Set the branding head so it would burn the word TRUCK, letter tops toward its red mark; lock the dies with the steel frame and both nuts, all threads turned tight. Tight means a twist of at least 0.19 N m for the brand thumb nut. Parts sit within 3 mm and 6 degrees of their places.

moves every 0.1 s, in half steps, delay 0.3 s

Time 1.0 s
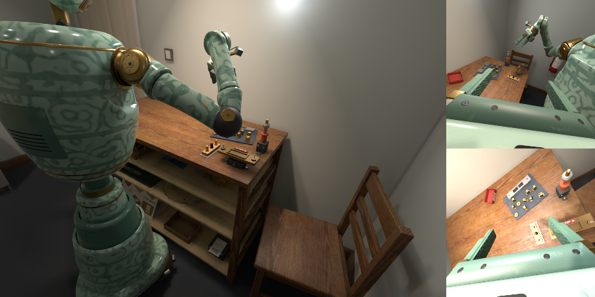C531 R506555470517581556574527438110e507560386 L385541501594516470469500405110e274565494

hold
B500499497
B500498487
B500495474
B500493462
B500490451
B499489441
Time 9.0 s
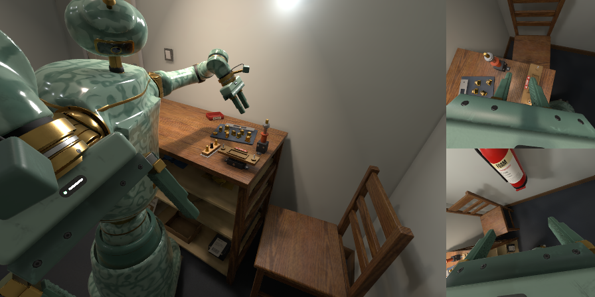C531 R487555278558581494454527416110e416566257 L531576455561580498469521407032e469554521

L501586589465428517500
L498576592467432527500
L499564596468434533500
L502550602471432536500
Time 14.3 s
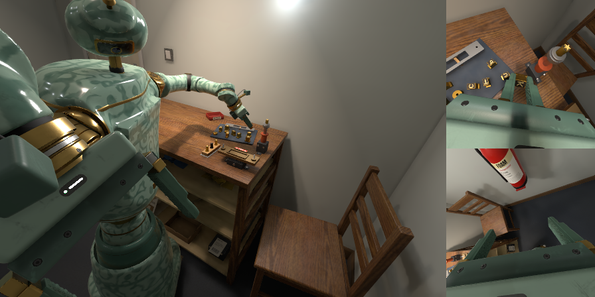C531 R487555279558581494454527416110e416566256 L541601479561578514518503402022e461563526

L443500397503552565500
L446500401503550558500
L457514425503540544500
L473530456501526526500
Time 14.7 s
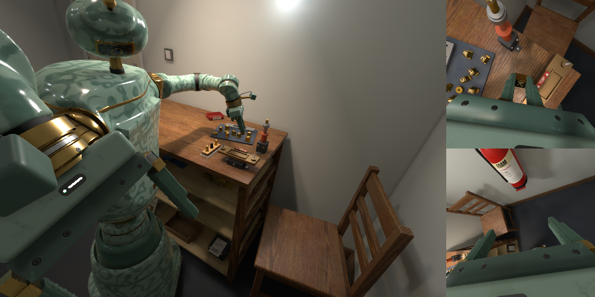C531 R487555279558581494454527416110e416566256 L528601458528596501474509404022e477561516

L486536482501514514500
L495528495
L500514500
hold
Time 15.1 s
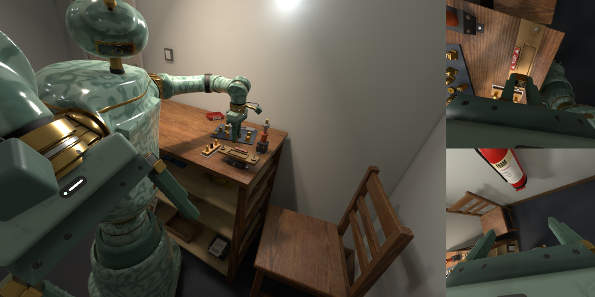C531 R487555279558581494454527416110e416566256 L520606444501600500448501414022e486561508

hold
hold
hold
hold
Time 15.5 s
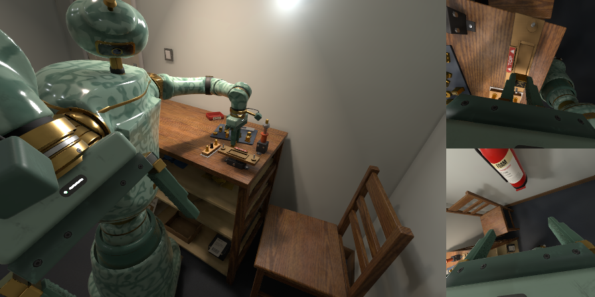C531 R487555279558581494454527416110e416566256 L520608444500600500448500415022e486562508

hold
L496510501500498500500
L494522501
L494528501
L496526501
L496520501
L498514500
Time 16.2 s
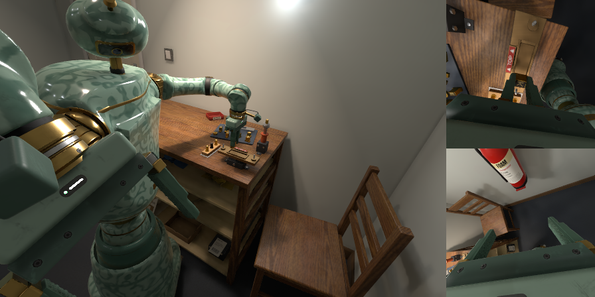C531 R487555279558581494454527416110e416566256 L519612444500600500449500414022e486564508

L496510503
L496508503
L496506501
L498504500
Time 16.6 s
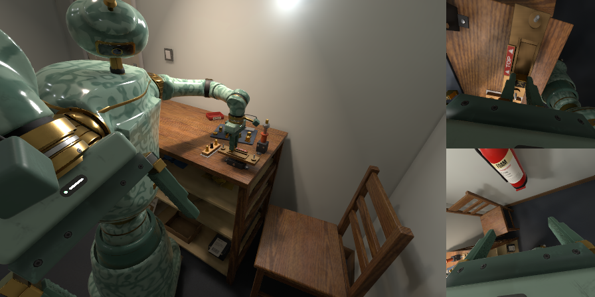C531 R487555279558581494454527416110e416566256 L519616444500600500449500414022e485566508

hold
hold
hold
L500500500
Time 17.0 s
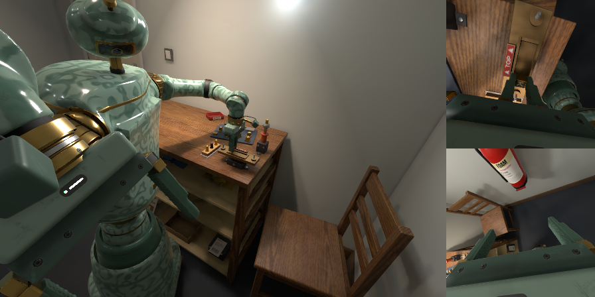C531 R487555279558581494454527416110e416566256 L519617445500600500449500414022e485567509

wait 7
L500500500500500500510
L500500500500500500506
hold
hold
L498494500
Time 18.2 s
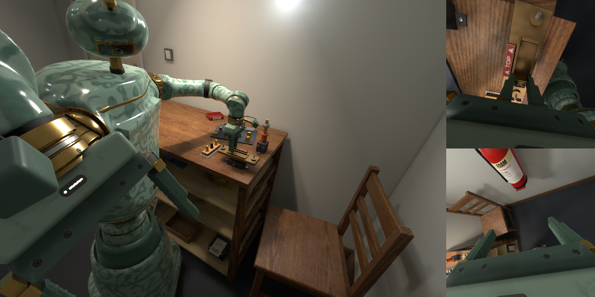C531 R487555279558581494454527416110e416566256 L519617445500600500449500414030e485567508

L498482500
L501466504499506496500
L503456516500520488500
L507454533502536479500
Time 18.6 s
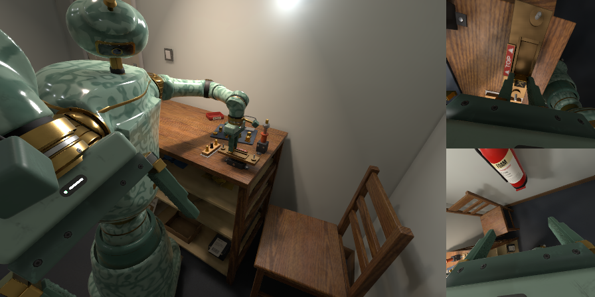C531 R487555279558581494454527416110e416566256 L518616445500600500449500414028e485566508

L512468559508548468500
L518482578514558458503
L517488584522560457500
L514488583529560462500
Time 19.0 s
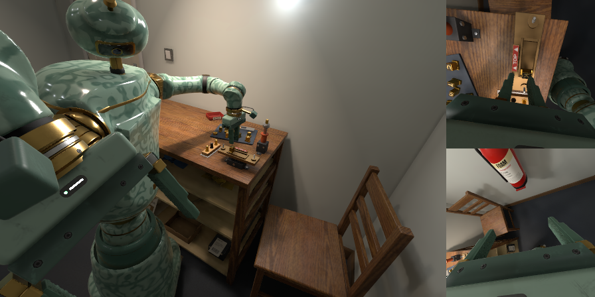C531 R487555279558581494454527416110e416566256 L520607452515599501431511429028e478560515

L512488581537558472500
L510488584543560481500
L509494586546560495500
L505506585545560509500
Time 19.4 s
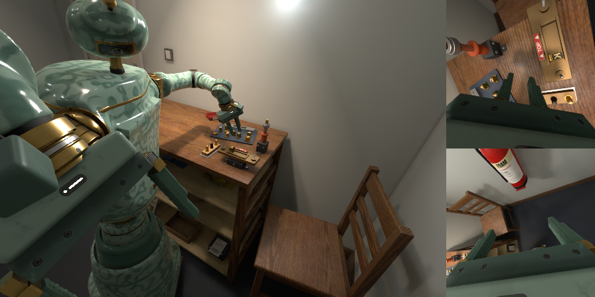C531 R487555279558581494454527416110e416566256 L524605469543590507415543469031e461558526

L502518581539560523500
L499526578531560535500
L497528576521560543500
L494528573510560549500
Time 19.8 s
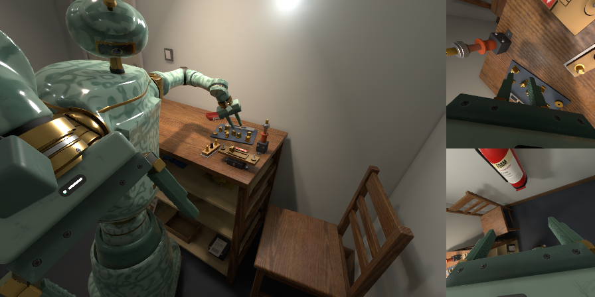C531 R487555279558581494454527416110e416566256 L525606487545588514412541523031e449557530

L494524573500560549500
L494524571493558546500
L494528560491550536500
L496532544491540526500
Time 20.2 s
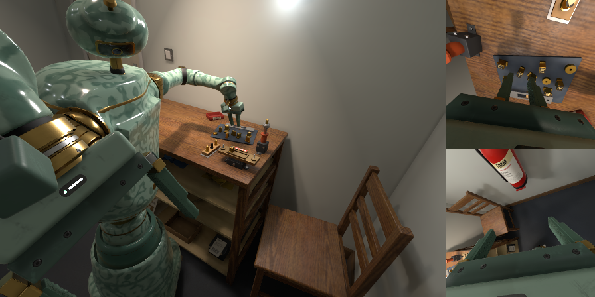C531 R487555279558581494454527416110e416566256 L525611501523597510420513558031e448557530

L496530523494524513500
L500522508499510504500
L498512500
hold
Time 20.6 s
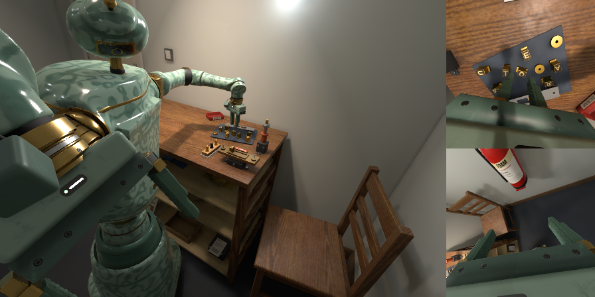C531 R487555279558581494454527416110e416566256 L524618512500600499443500582031e454558529

hold
hold
hold
L500498500
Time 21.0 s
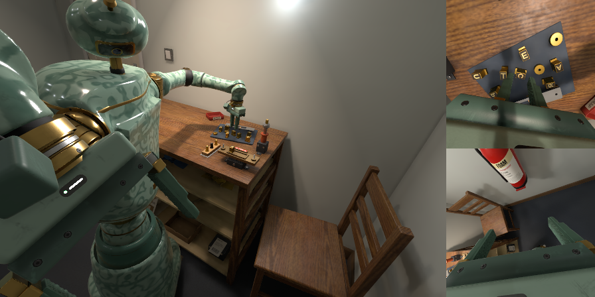C531 R487555279558581494454527416110e416566256 L524620512500600500443500582031e454558529

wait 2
L500502500
L500514502
L500528502
L500534502
L498532500
L498524500
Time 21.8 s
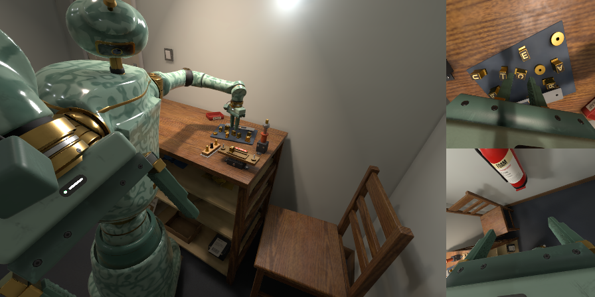C531 R487555279558581494454527416110e416566256 L524623513500600500443500582031e454559528

L498518500
L500510500
hold
hold
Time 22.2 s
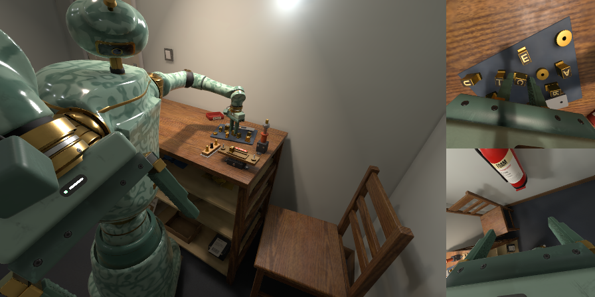C531 R487555279558581494454527416110e416566256 L524629513500600500443500582031e455560528

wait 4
L500496498
L498496498500500500470
hold
hold
L500498500
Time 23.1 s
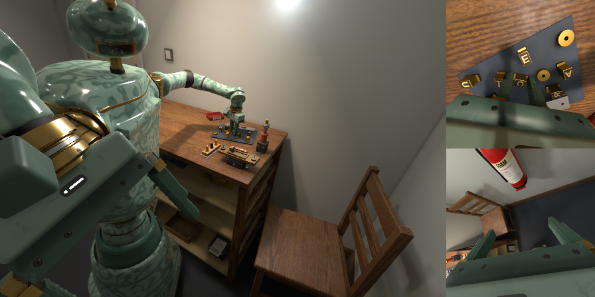C531 R487555279558581494454527416110e416566256 L524629512500600500443500582029e455560528

L500496500
L500480500
L500460498500498498500
L501446494503486493500
L503442485507472484500
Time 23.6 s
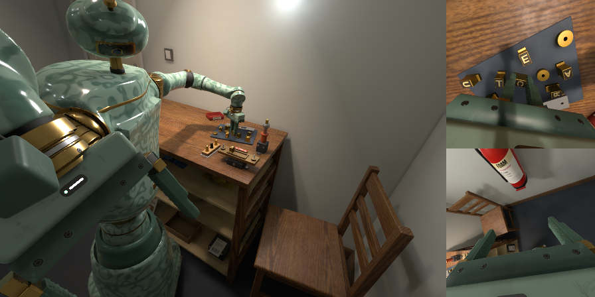C531 R487555279558581494454527416110e416566256 L524627513500600500443500582022e455560528

L509446462512458469500
L510454437512446457500
L511462420504440448500
L512468416495438444500
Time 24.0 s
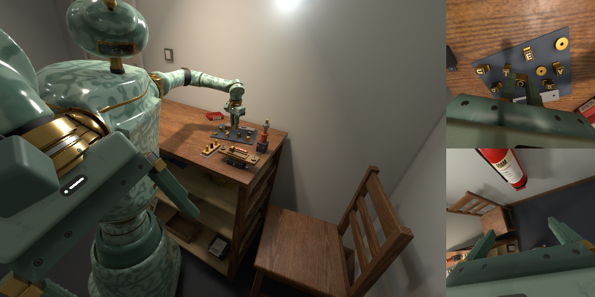C531 R487555279558581494454527416110e416566256 L525617510508600504432502574022e452558529

L511470412481436447500
L508466409469436455500
L504466407457436470500e540494488
L502470406452436483500e554494483
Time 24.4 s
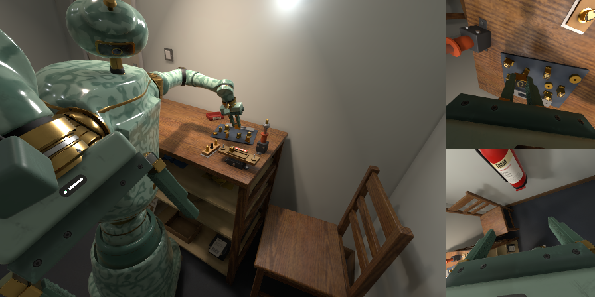C531 R487555279558581494454527416110e416566256 L527609491543589516413537533022e449558530

L497484403449434502500
L493502404449436520500
L491506404456438533500
L489504404463438542500
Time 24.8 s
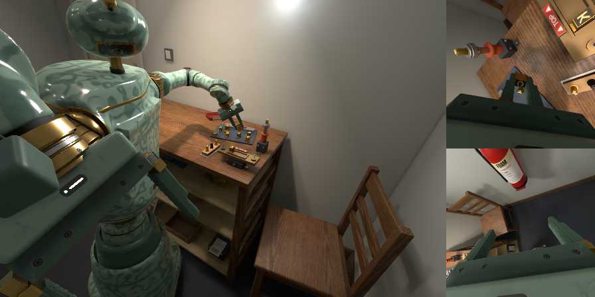C531 R487555279558581494454527416110e416566256 L527603471548587509416549476022e460558526

L487504405476438545500
L486510411487440545500
L489524437495452536500
L493538467498468521500
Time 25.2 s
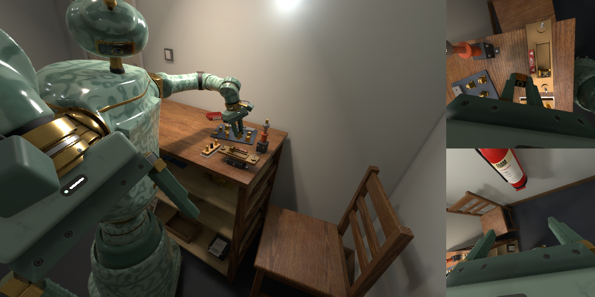C531 R487555279558581494454527416110e416566256 L525605451519598500429514431022e480560514

L496540489500484508500
L498530498
L498514500500500500500
hold
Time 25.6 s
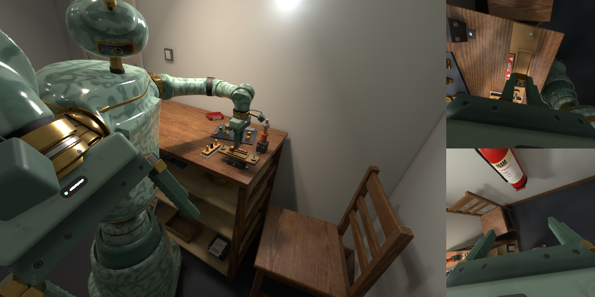C531 R488555279558581494454527416110e416566256 L523611442500600500448500414022e488564505

hold
hold
hold
L500500500
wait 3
L495502503
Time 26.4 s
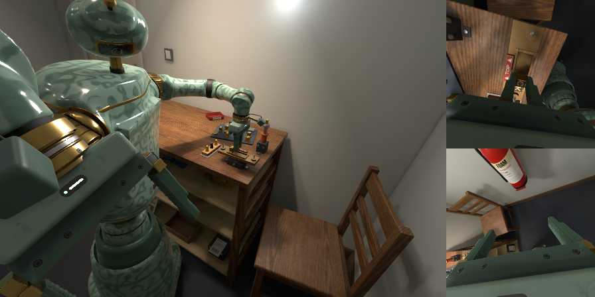C531 R487555279558581494454527416110e416566256 L523613442500600500448500414022e488565505

L491506506
L493508505
L495508503
L496510501
L498510500
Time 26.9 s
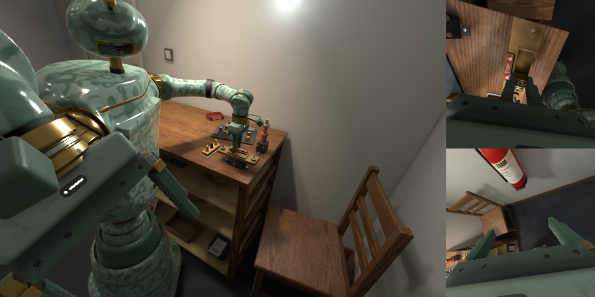C531 R487555279558581494454527416110e416566257 L522615443500600500448500414022e487566506

L500508500
L500506500
hold
hold
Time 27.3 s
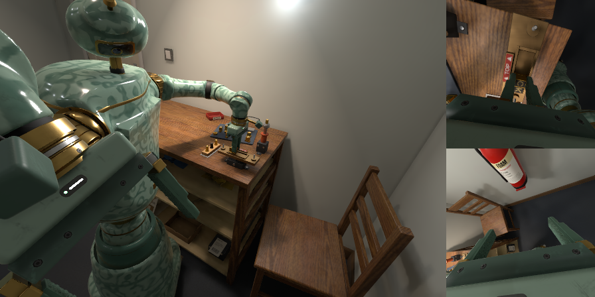C531 R487555279558581494454527416110e416566257 L522617443500600500448500414022e487567506

L500498500
hold
hold
hold
L498500500500500500510
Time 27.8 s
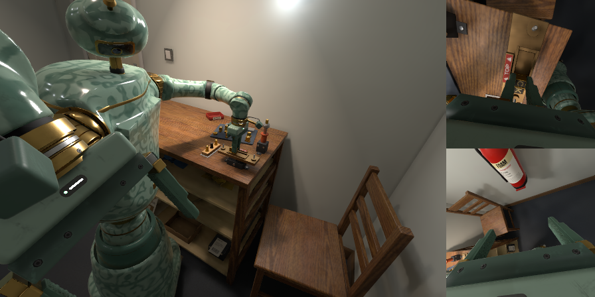C531 R487555279558581494454527416110e416566257 L522617443500600500448500414022e487567506

L498500500500500500506
hold
hold
L500498500
L500488500500498500500
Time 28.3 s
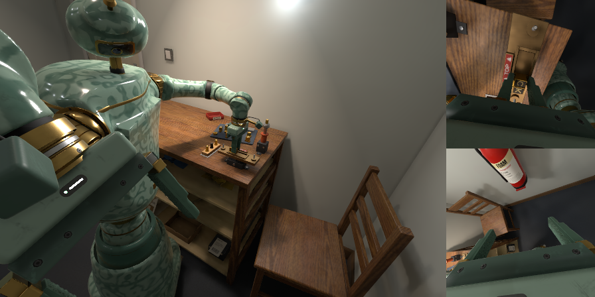C531 R487555279558581494454527416110e416566257 L522617443500600500448500414028e487567506

L500472502500496498500
L504458511498488490500
L513452526496474480500
L528462549496458468500
L541476573493446456504
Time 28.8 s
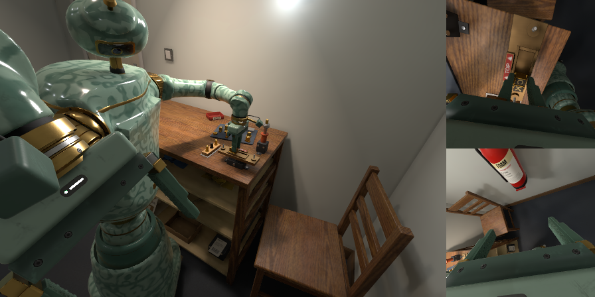C531 R488555279558581494454527416110e416566257 L522613443501600500450501413028e486565507

L546486587491440453500
L547486593489436455500
L543492593486432470500
L539504596481426485500
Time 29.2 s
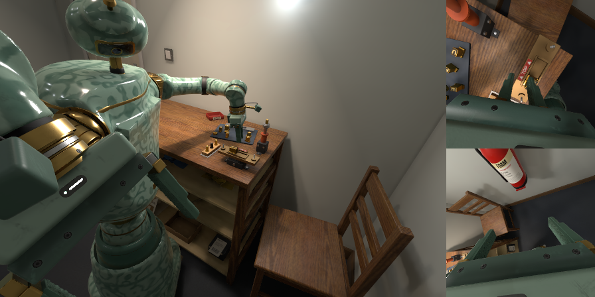C531 R487555279558581494454527416110e416566257 L529606455527596500482505402032e475565517

L535520593477428507500
L527532586472432524500
L522534579469438537500
L519530574468444543500
